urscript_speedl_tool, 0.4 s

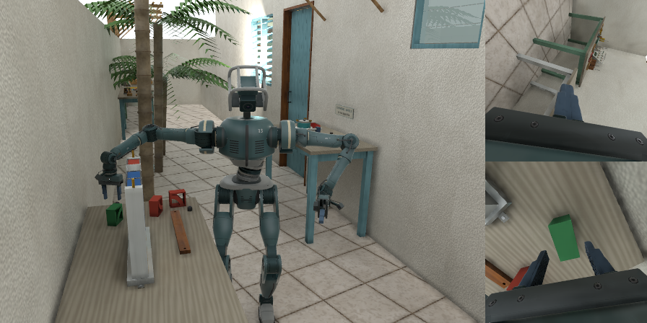R -662 722 1884, 0 100 1, -99 0 15, 64. L 366 758 1682, -24 34 -91, -10 -94 -33, 0. Base. Camera 865, 0 27 96, 100 0 0

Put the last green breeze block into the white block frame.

speedl(in_tool([0.000, -0.001, 0.009, 0.01, 0.01, -0.01]), a=5) # right
rq_move(107) # right
speedl(in_tool([0.000, 0.000, 0.000, 0.00, 0.00, 0.00]), a=5) # left
rq_move(255) # left
set_base([0.000, 0.000, 0.000])
